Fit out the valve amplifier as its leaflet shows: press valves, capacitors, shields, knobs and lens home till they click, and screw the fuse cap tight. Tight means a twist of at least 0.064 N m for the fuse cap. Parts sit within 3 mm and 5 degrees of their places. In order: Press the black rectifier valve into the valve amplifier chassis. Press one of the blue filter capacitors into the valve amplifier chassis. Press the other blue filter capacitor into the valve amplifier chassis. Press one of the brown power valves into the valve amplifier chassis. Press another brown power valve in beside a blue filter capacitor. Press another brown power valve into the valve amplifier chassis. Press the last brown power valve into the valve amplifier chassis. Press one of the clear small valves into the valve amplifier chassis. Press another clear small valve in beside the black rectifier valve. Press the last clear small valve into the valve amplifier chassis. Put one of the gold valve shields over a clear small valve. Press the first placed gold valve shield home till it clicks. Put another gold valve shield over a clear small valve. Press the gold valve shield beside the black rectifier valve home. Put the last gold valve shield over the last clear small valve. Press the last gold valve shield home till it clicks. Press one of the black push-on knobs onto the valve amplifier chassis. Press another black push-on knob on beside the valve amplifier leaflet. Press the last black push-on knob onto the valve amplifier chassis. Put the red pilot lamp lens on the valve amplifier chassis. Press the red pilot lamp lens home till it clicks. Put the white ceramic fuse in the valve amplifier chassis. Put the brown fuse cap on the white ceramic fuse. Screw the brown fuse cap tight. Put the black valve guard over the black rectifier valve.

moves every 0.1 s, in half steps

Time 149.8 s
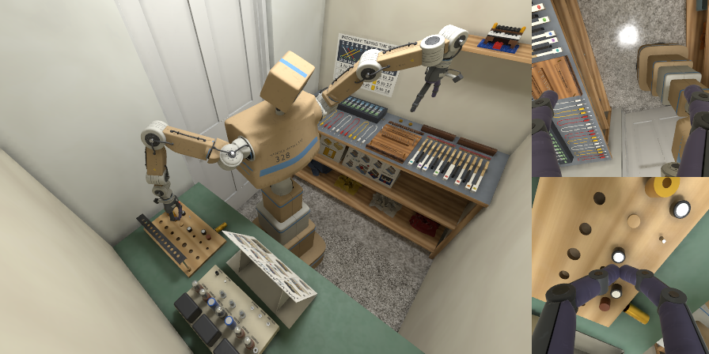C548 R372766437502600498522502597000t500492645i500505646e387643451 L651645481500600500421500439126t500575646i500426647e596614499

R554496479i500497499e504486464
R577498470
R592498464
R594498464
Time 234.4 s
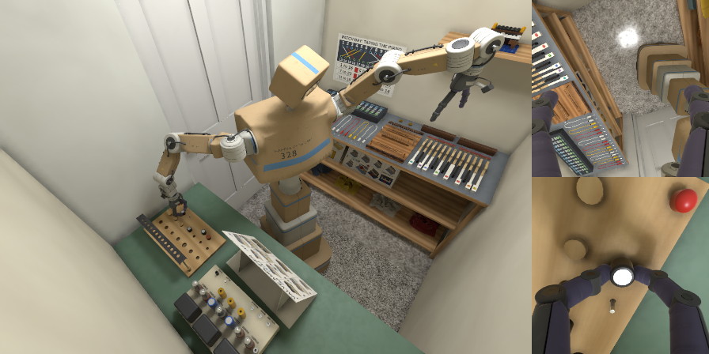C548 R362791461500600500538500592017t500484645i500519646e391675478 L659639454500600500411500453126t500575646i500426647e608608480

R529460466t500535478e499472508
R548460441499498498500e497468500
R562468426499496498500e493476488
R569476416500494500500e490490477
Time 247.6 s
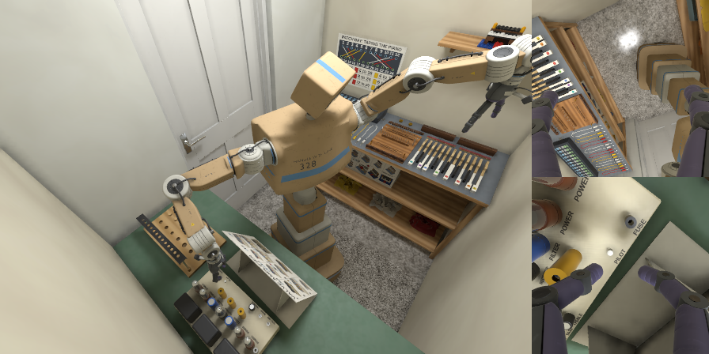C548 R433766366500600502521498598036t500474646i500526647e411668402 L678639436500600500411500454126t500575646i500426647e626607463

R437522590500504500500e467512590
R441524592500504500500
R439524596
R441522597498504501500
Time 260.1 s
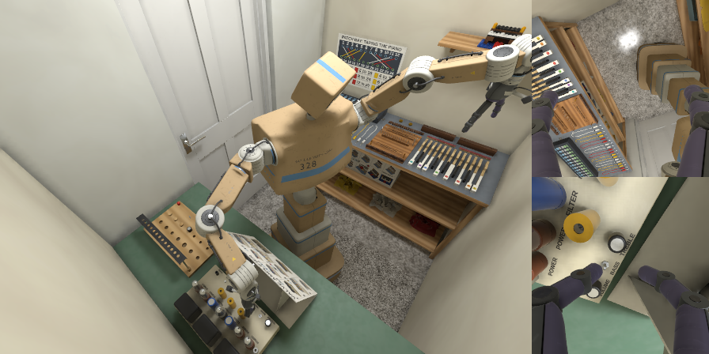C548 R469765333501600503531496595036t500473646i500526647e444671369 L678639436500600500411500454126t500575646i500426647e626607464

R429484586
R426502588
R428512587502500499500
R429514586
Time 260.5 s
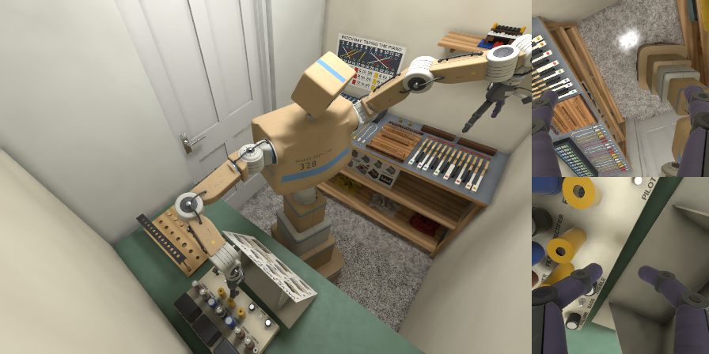C548 R454766350501600503531497595036t500473646i500526647e425670382 L678639436500600500411500454126t500575646i500426647e626607463

R429512586
R426514588500502500500
R428514584
R428514584
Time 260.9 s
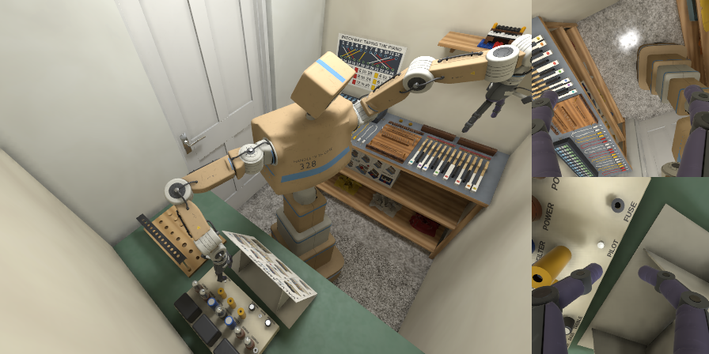C548 R438770367501600503532497595036t500473646i500526647e413668398 L678639436500600500411500454126t500575646i500426647e626607463

R427512585e464490585
R428512587498500501500e465490586
R431514585e475490584 Le503504498
R430514583e481486577
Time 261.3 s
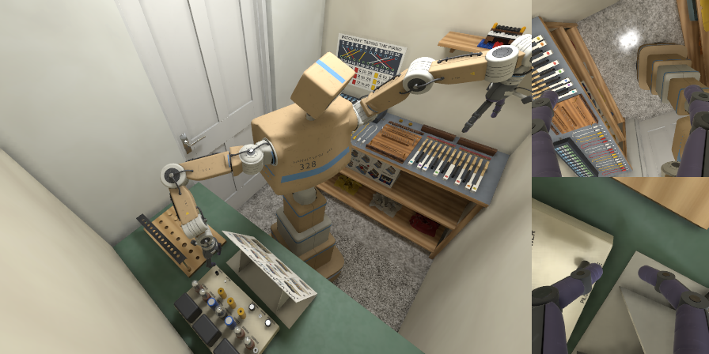C548 R423773384500600502532498595036t500473646i500526647e406666416 L678639436500600500411500454126t500575646i500426647e627608463

R427514585500502500500e486484578
R430512583e493486570
R428514587
R430512583498500501500
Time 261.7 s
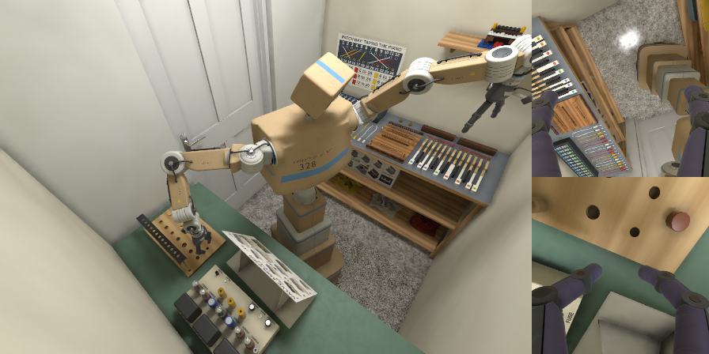C548 R408777401501600502533498594036t500473646i500526647e404663431 L678639436500600500411500454126t500575646i500426647e627608463

R430512583
R428514584e503498553
R428514584498502501500
R429514586
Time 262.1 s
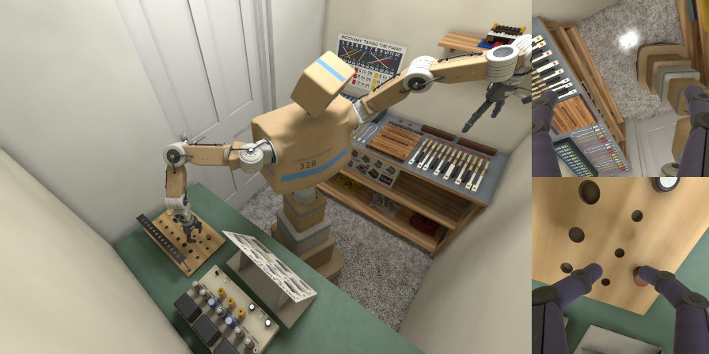C548 R393780418500600501534499594036t500473646i500526647e404662442 L678639436500600500411500454126t500575646i500426647e626607463

R435512579498500501500
R438510574
R449508561498500501500e505520526
R457506550e503522528
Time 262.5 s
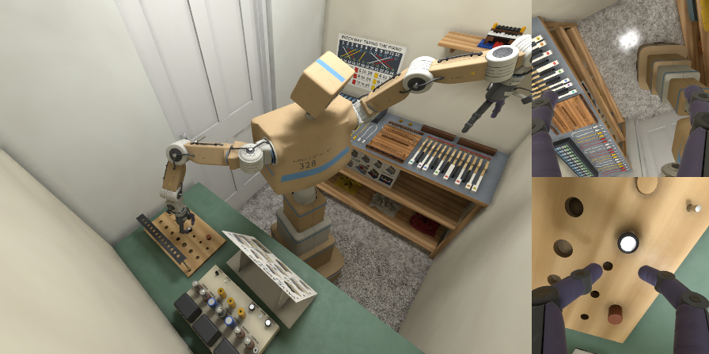C548 R380783432500600500533500594036t500473646i500526647e405664448 L678639436500600500411500454126t500575646i500426647e627607463

R472504533e503520520
R484502522e505514514
hold
hold
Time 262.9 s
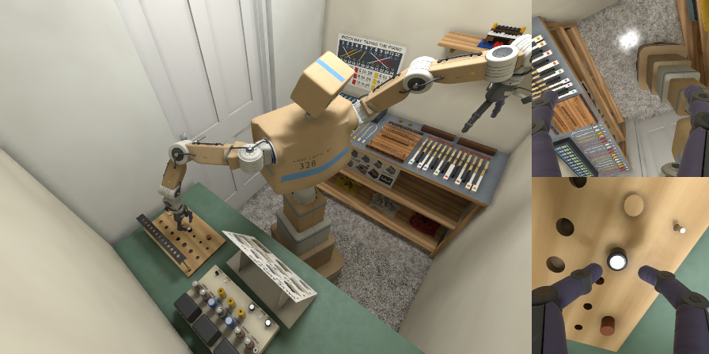C548 R377784436500600500534500594036t500473646i500526647e406667451 L678639436500600500411500454126t500575646i500426647e627608463

hold
hold
hold
R500498500
R500498497
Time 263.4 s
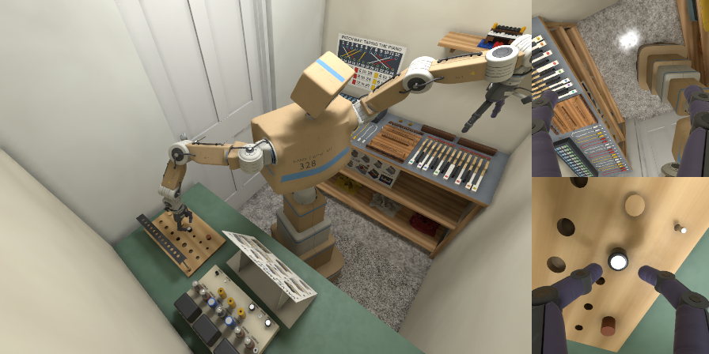C548 R377784435500600501534500594036t500473646i500526647e406667451 L678639436500600500411500454126t500575646i500426647e627608463

hold
hold
R501496502
hold
R500502503
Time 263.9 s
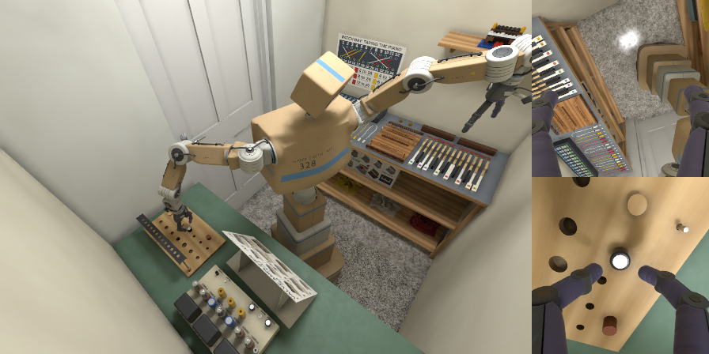C548 R377784435500600501534500594036t500473646i500526647e405667451 L678639436500600500411500454126t500575646i500426647e627608463

R498512501e502524506
R498522501497500500500e504538512
R501530502e507546512
R501528502t500506500i500495500e506544508
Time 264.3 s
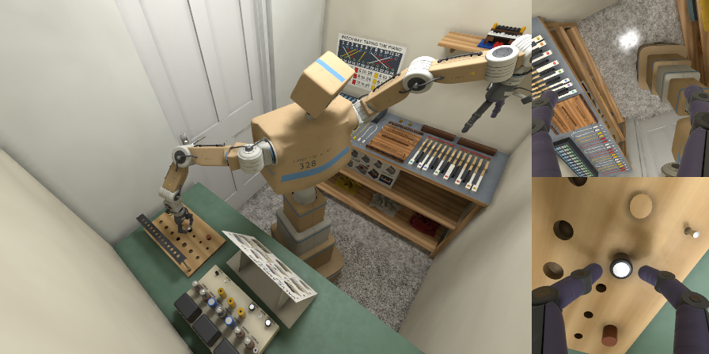C548 R377789435500600499534500594036t500473646i500526647e406674452 L678639436500600500411500454126t500575646i500426647e627607463

R501520502e505532504
R501510502t500506500i500495500e503516500
Rt500506500i500495500e502504499
Rt500506500i500495500
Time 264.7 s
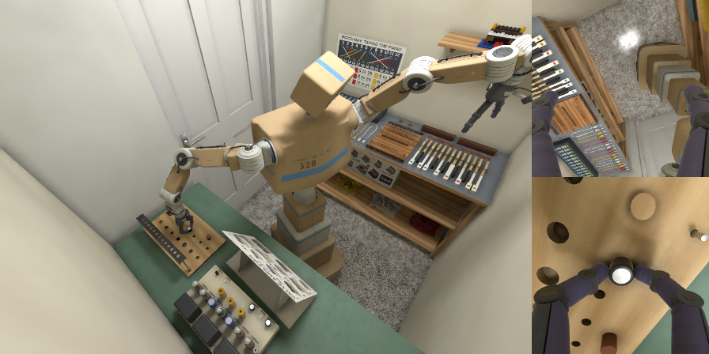C548 R377792435500600499534500594023t500481647i500521647e407678453 L678639436500600500411500454126t500575646i500426647e627607463

R501498502t500502499i500499499
Rt500514494i500479491
Rt500528485i500459477
Rt500538475i500448461
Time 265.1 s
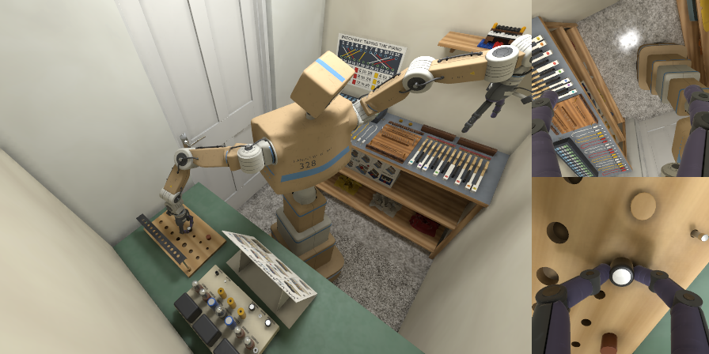C548 R377792435500600500534500594018t500483646i500519646e407678453 L678639436500600500411500454126t500575646i500426647e626607463

R503490500t500537476i500450463
R506478495i500450463
R520468480
R544468455
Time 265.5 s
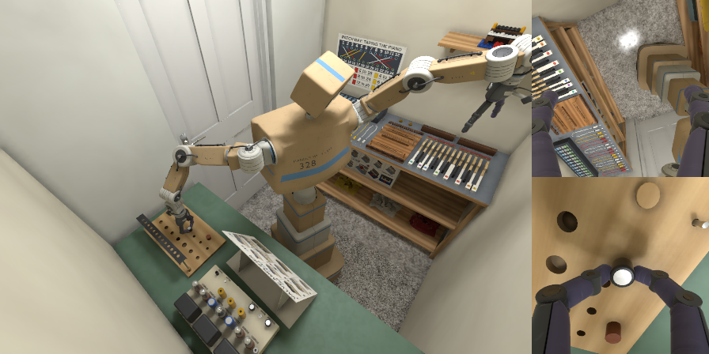C548 R380788431500600500534500594018t500485645i500519645e407675454 L678639436500600500411500454126t500575646i500426647e626607463

R564472432
R573476420e495492486
R575476416
R573476417
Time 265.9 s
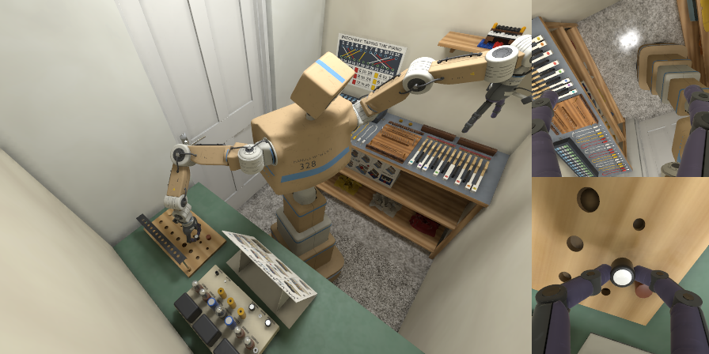C548 R394783415499600499534501594018t500485645i500519645e406672451 L678639436500600500411500454126t500575646i500426647e627608463

R576476418
R577478417e492510446
R576476415e493510438
R573476417e496512425
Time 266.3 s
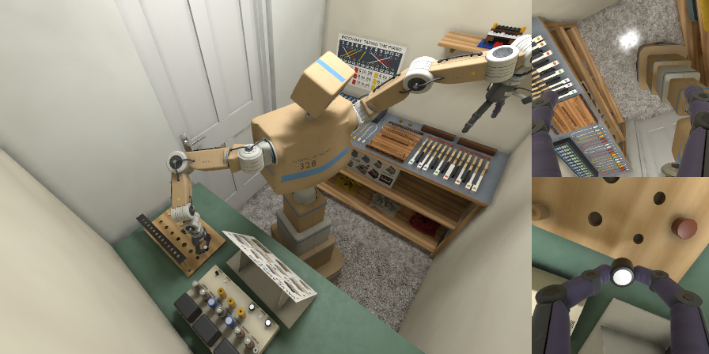C548 R410778397500600499534501594018t500485645i500519645e404673440 L678639436500600500411500454126t500575646i500426647e626608463

R576476418e499508416
R576476418e504506409
R576474415
R573476417e519484388
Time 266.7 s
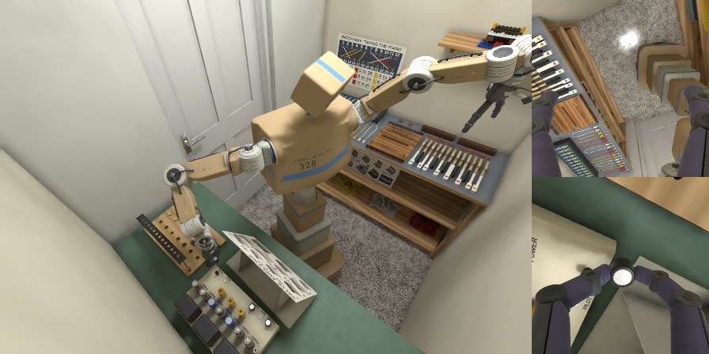C548 R425774379500600499534501594018t500485645i500519645e405674422 L678639436500600500411500454126t500575646i500426647e626607463

R575478416e528474381
R579480418
R577480419
R577480417500498500500
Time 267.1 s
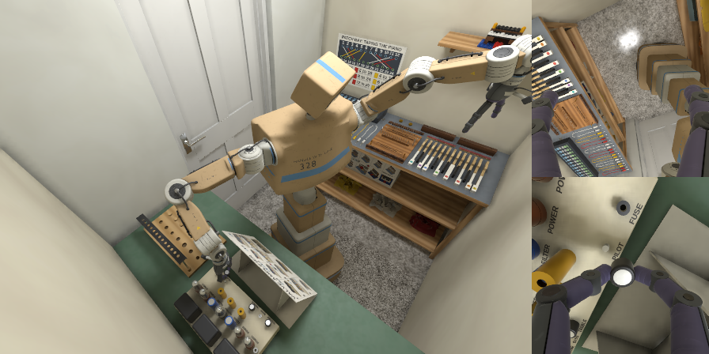C548 R441771362500600500534500594018t500485645i500519645e412670399 L678639436500600500411500454126t500575646i500426647e626607463

R574480419
R575480416
R575480416
R576480415
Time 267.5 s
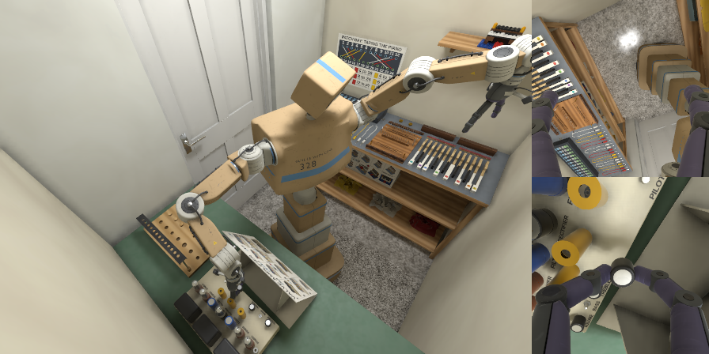C548 R457767344500600500533500594018t500485645i500519645e426668381 L678639436500600500411500454126t500575646i500426647e626607463

R573486420e585494431
R569502425e593500437
R561516434e590512450
R549522448e580518463
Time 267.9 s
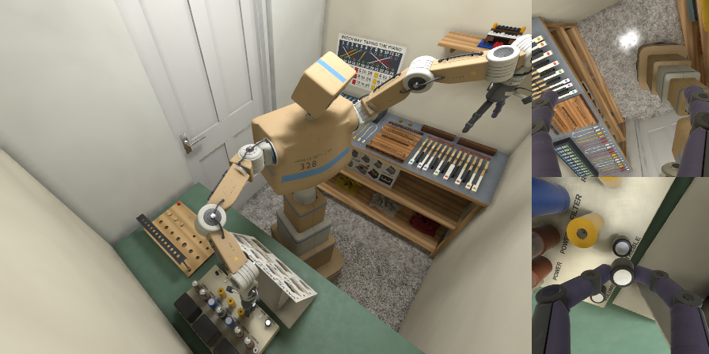C548 R471769329500600501533500594018t500485645i500519645e445668368 L678639436500600500411500454126t500575646i500426647e626607463

R535520464
R522512476
R513504488t500535478i500449462
hold
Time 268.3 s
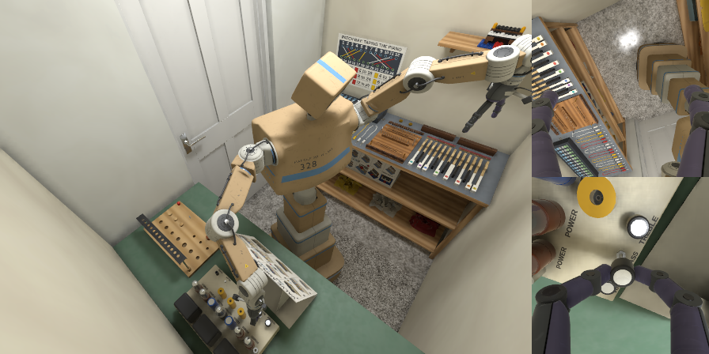C548 R475772324500600500533500594018t500485645i500519645e454671364 L678639436500600500411500454126t500575646i500426647e626607464

hold
hold
R500498503
hold
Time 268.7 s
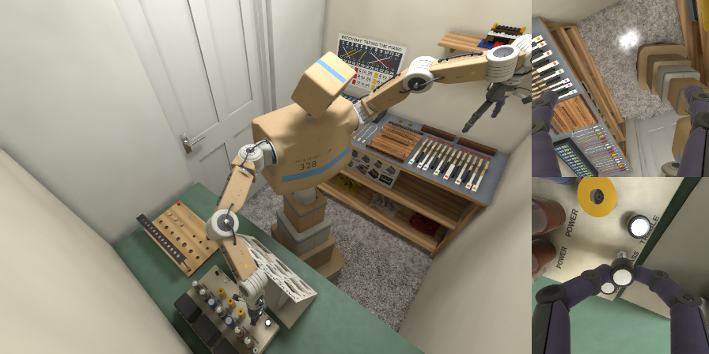C548 R475772323500600500533500594018t500484645i500519645e454671364 L678639436500600500411500454126t500575646i500426647e626607464

R500506503
R500516503
R500520503
R498520501502500499500
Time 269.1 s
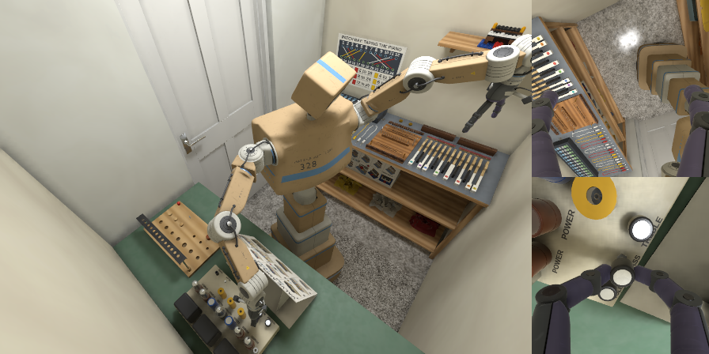C548 R475776323500600500533500595018t500484645i500519645e455673364 L678639436500600500411500454126t500575646i500426647e626607464

R498518501
R500516503500500500500
R501514504
R500514503
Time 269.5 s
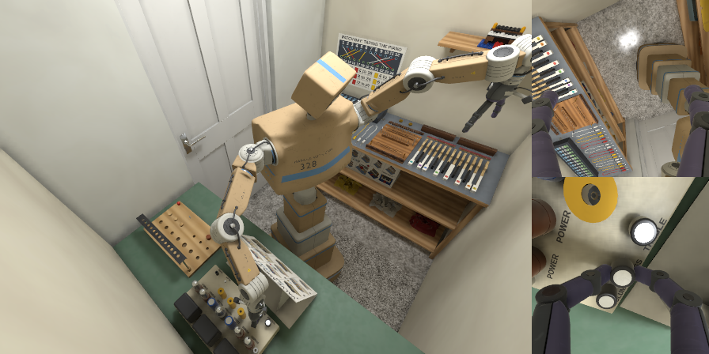C548 R475779323500600501533499595018t500485645i500519645e457676364 L678639436500600500411500454126t500575646i500426647e626607464

R500520503
R500518500
R500514503
R500518503
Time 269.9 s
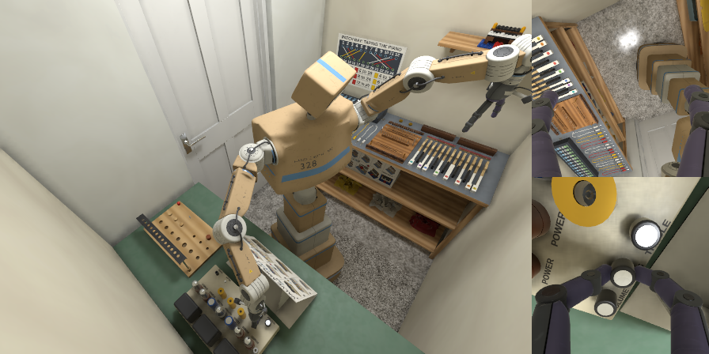C548 R475782323500600500533499594017t500485644i500519645e459678364 L678639437500600500411500454126t500575646i500426647e626607463

hold
hold
Rt500535478i500449464
hold
hold
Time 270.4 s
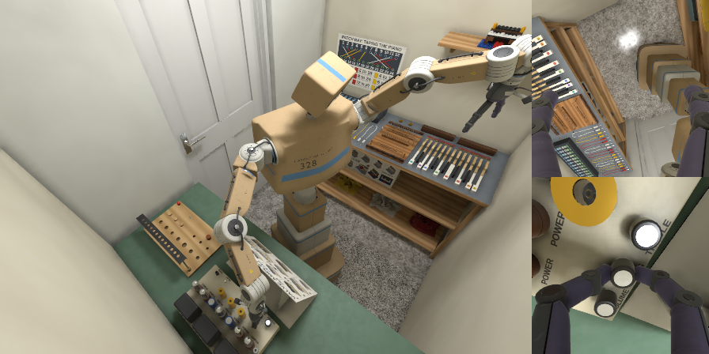C548 R475782323500600501533499594017t500485644i500519645e459679364 L678639436500600500411500454126t500575646i500426647e626607463

R500506503
R500498503
R500494503
R500490503
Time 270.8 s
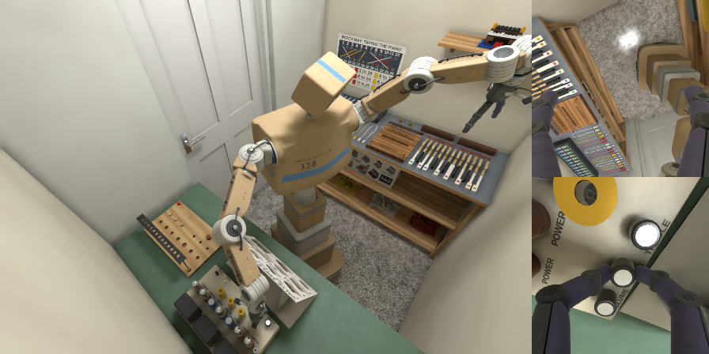C548 R475782323500600501533499595018t500485644i500519645e459678364 L678639436500600500411500454126t500575646i500426647e626607463

R500490503
R500490503
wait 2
R500494503t500530483i500456472
R500498503t500512495i500481493
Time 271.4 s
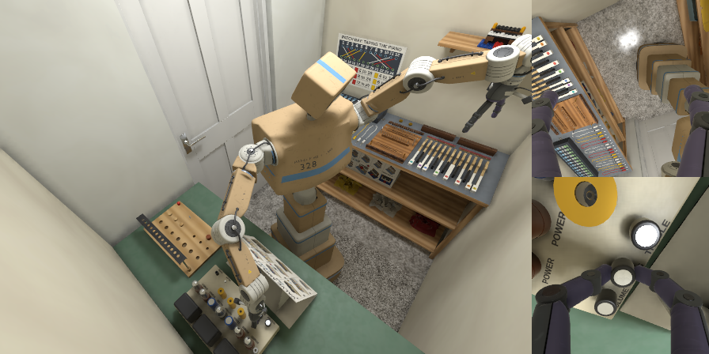C548 R475782323500600501533499594018t500485645i500519646e458678364 L678639436500600500411500454126t500575646i500426647e626607464

R500500503t500499500i500500501
Rt500497500i500502500
Rt500495500i500504500
Rt500492501i500505500
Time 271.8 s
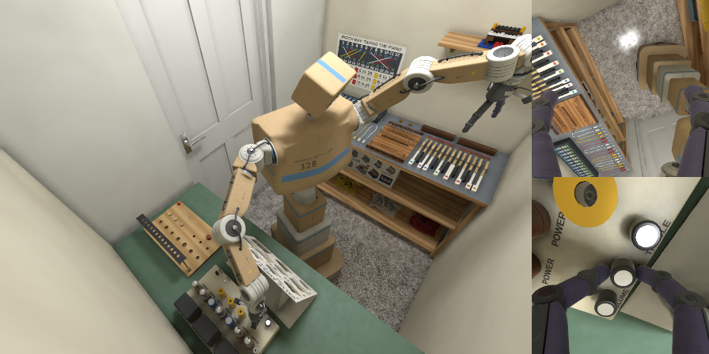C548 R475782323500600501533499594026t500480645i500523646e458678364 L678639436500600500411500454126t500575646i500426647e626607463

Rt500492501i500506500
Rt500495501i500502500
hold
R500494507
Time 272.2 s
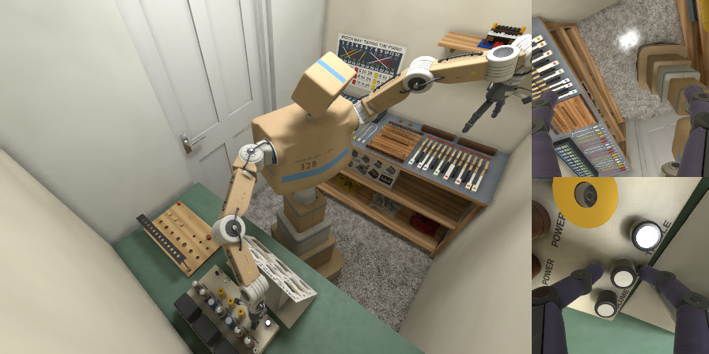C548 R475782323500600501533499595036t500474646i500527646e458678364 L678639436500600500411500454126t500575646i500426647e626607464

hold
R501496504
hold
hold
R501482504
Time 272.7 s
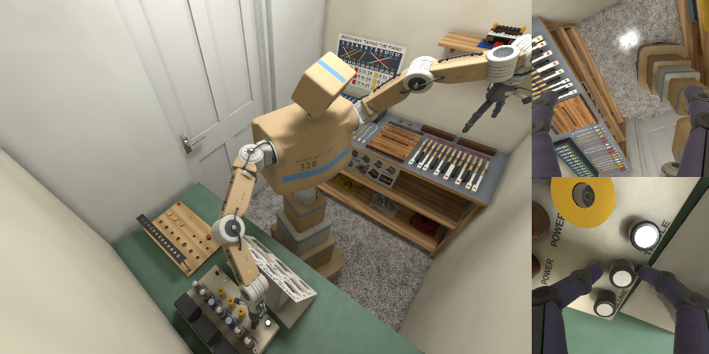C548 R475782324500600501533499595036t500474646i500526646e458678364 L678639436500600500411500454126t500575646i500426647e626607464

R501464504
R500438503
R498424504
R500422503
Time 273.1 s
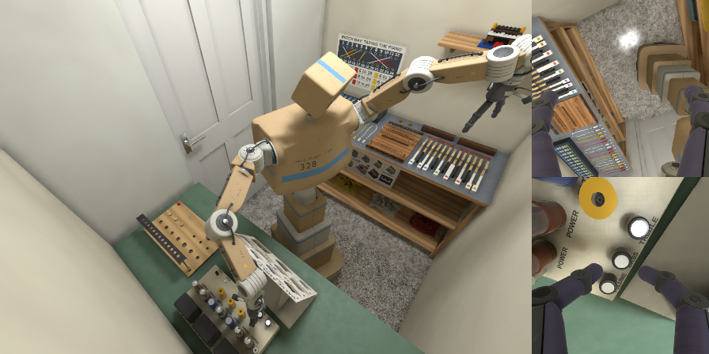C548 R475769324500600500533500595036t500474646i500526646e453671365 L678639436500600500411500454126t500575646i500426647e626607464

R501434504
R502452503
R501470504
R500484503
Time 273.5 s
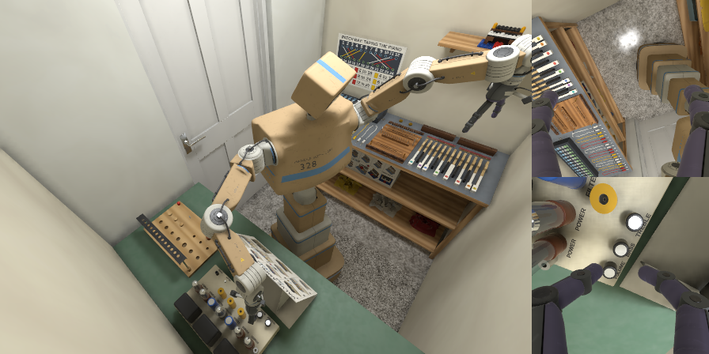C548 R475761324500600500533500595036t500474646i500526646e451666365 L678639436500600500411500454126t500575646i500426647e626607463

hold
hold
hold
B496499496
B484496484
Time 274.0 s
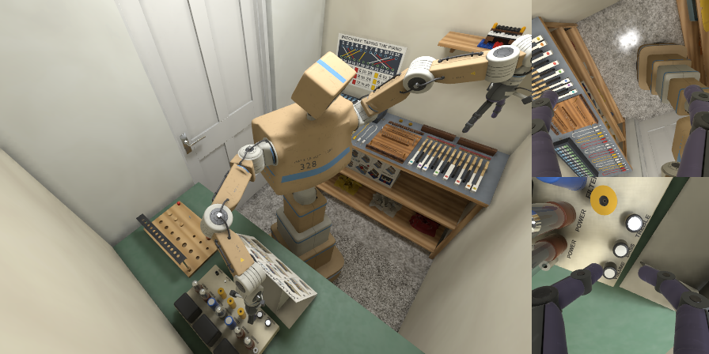C548 R474761324500600501533499594036t500474646i500526646e450666366 L678639435500600500411500454126t500575646i500426647e625607464

R499496506 B469493471
B459492462
B461492464
B471494473
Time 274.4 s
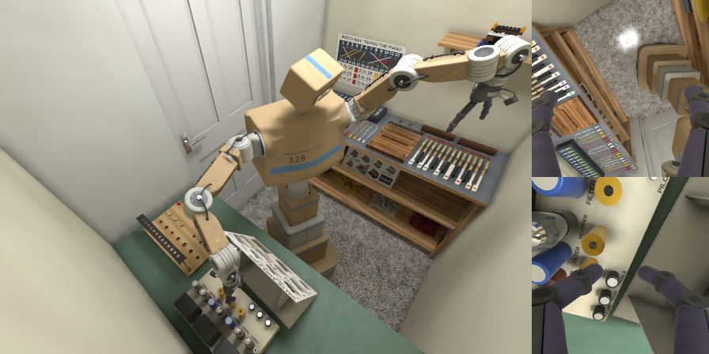C548 R451760343501600500542500591036t500474646i500526646e430665386 L663638436501600499407500462126t500575646i500426647e614606468

B485496486
B487496487
B481494481
B478493479
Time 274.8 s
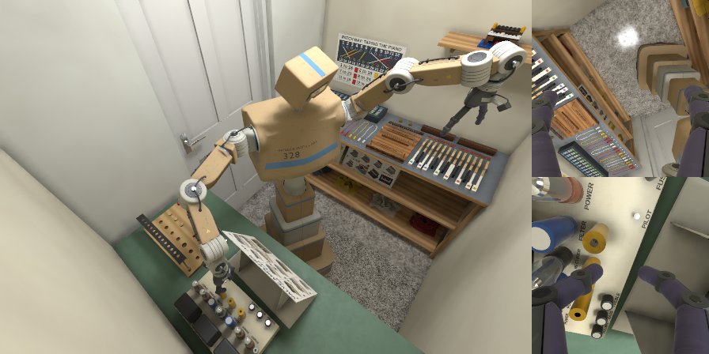C548 R442761350500600501546499589036t500474646i500526646e423666396 L660641431499600501406500467126t500575646i500426647e611608468

B486495487
hold
hold
hold
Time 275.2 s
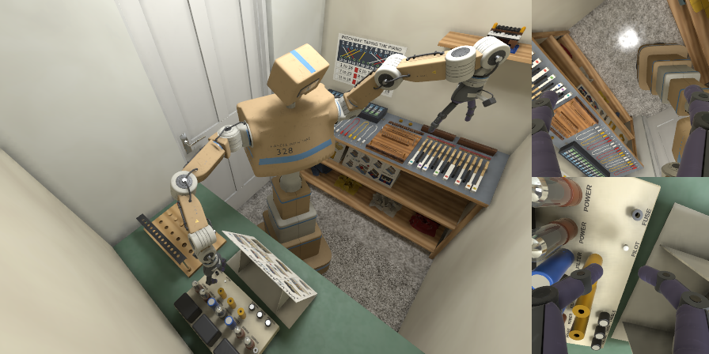C548 R434761357501600500548499588036t500474646i500526646e419666402 L653639434500600500405500469126t500575646i500426647e608608469

hold
hold
hold
hold
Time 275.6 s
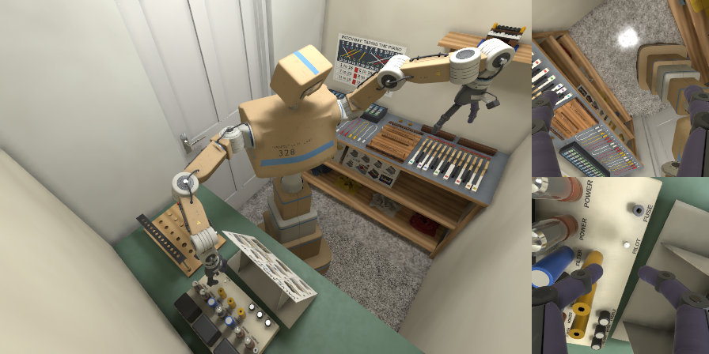C548 R435761357500600500548499588036t500474646i500526646e417666402 L653639434500600500405500469126t500575646i500426647e607607470

hold
hold
hold
R493498516500508500500
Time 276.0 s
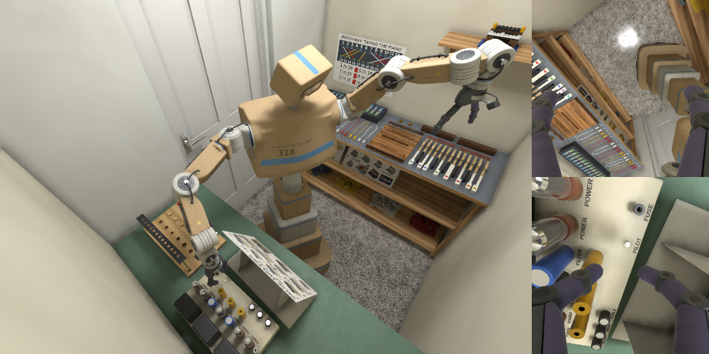C548 R435761357500600501548499588036t500474646i500526646e418666402 L654639433500600500405500469126t500575646i500426647e607607469

R483500530500516500500
R472504545500524500500
R465508558500532500500t500504500i500496500
R462508563500538500500t500510497i500486496
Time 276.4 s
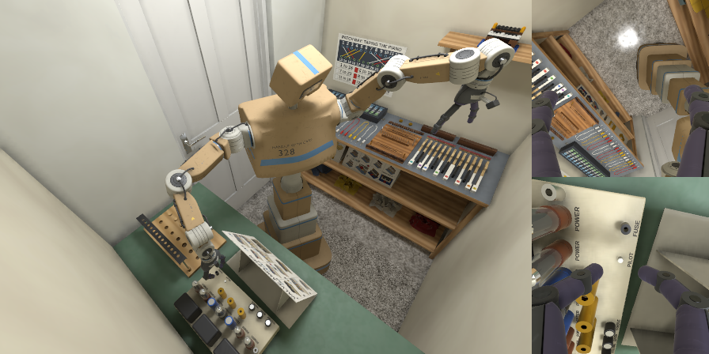C548 R430762365500600501562499579034t500475646i500526646e410667408 L653639433500600500405500469126t500575646i500426647e607607469

R461508565500540500500t500503500i500496500
R461508562500538500500t500513496i500482494
R461508562500536500500t500497501i500504502
R459508563500538500500
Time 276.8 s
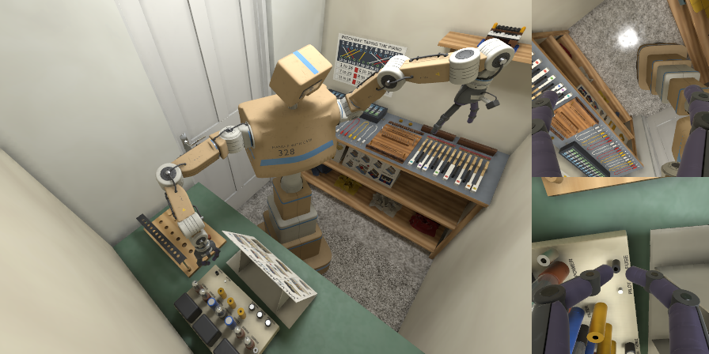C548 R421765377500600500581500559011t500485644i500512643e399668418 L653639433500600500405500469126t500575646i500426647e607607469

R461508565500540500500
R461508565500540500500t500497501
R461508565500538500500
R461508565501538499500
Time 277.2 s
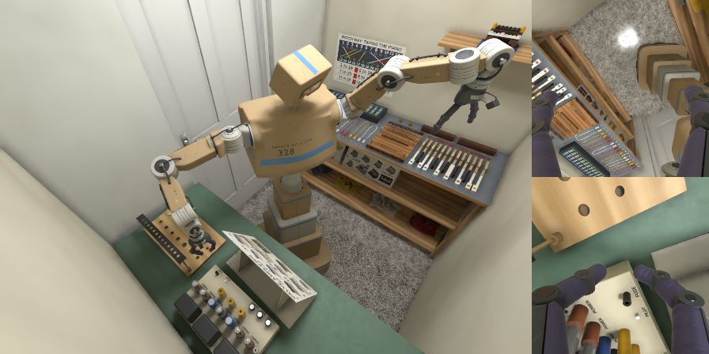C548 R412767390500600499594500534027t500477646i500521646e390669431 L653639433500600500405500469126t500575646i500426647e607607469

R461510562503538500500
R461510562501538501500
R461508565500538500500
R461508565500538500500
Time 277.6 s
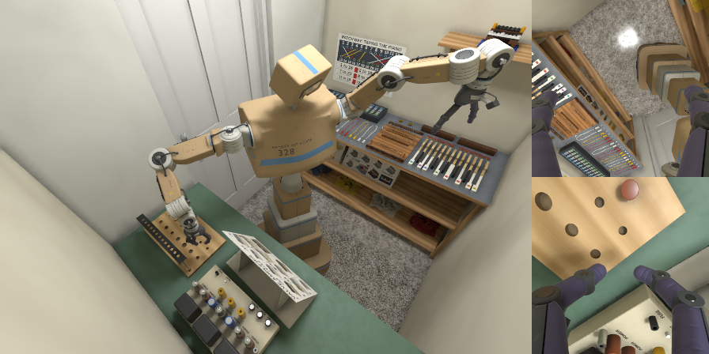C548 R404770402500600500600500507028t500477646i500522647e385669442 L653639433500600500405500469126t500575646i500426647e607607469

R461508565500538500500e486502564
R461508562500538500500
R461508562500538500500
R461508565500538500500
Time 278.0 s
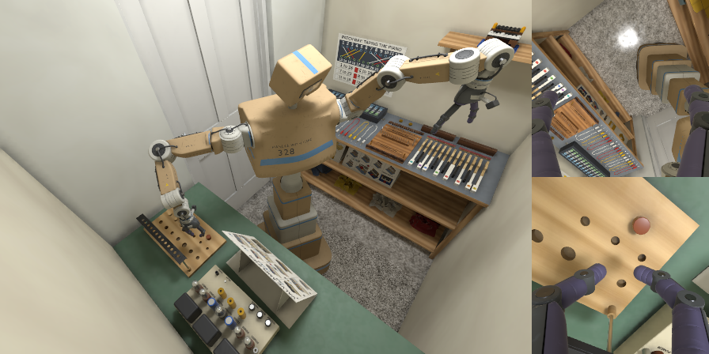C548 R395772415500600500598500479028t500477646i500522647e382669456 L653639433500600500405500469126t500575646i500426647e607607469

R462508563500538500500
R461508562500538500500e499500557
R461508562500538500500e502506557
R461508562499538501500
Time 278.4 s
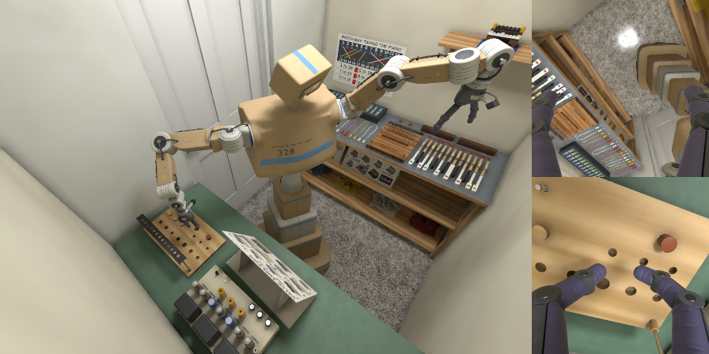C548 R387774428501600500588500453028t500477646i500522647e382668468 L653639433500600500405500469126t500575646i500426647e607607469

R461508565499538501500
R461510565500538500500
R459508563500538500500
R459508563500538500500
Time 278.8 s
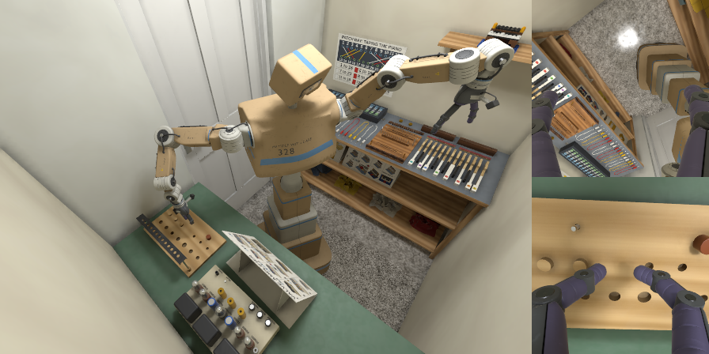C548 R378777440501600500572500431028t500477646i500522647e383668479 L653639433500600500405500469126t500575646i500426647e607607469

R459508563499538501500e511508546
R464508562499538501500e513510545
R462508563501538501500e511510535
R461508562501538501500
